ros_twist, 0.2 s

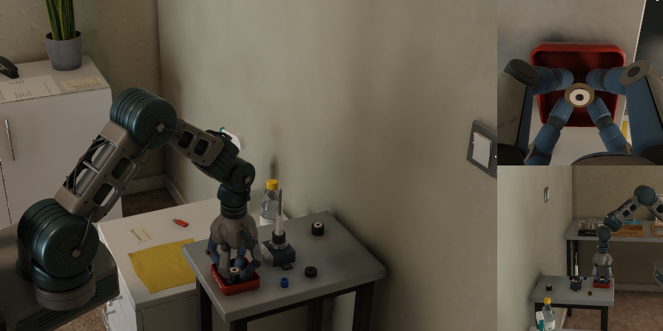R 409 -180 30, 0 0 -100, -40 91 0, 27, tips 0 -23 157, 23 0 157, 0 23 157, -24 0 156. Base. Camera -509 -1151 1028, 62 63 -47, 71 -70 1

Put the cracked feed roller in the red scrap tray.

twist: {linear: {x: 0.000, y: 0.000, z: 0.000}, angular: {x: 0.00, y: 0.00, z: 0.00}}
gripper: {position: 0.026}
thumb: {thumb_x: 0.000, thumb_y: -0.025, thumb_z: 0.011}
index: {index_x: 0.045, index_y: 0.010, index_z: 0.017}
middle: {middle_x: 0.000, middle_y: 0.048, middle_z: 0.020}
ring: {ring_x: -0.048, ring_y: 0.010, ring_z: 0.020}
cmd_vel: {linear: {x: 0.000, y: 0.000}, angular: {z: 0.00}}
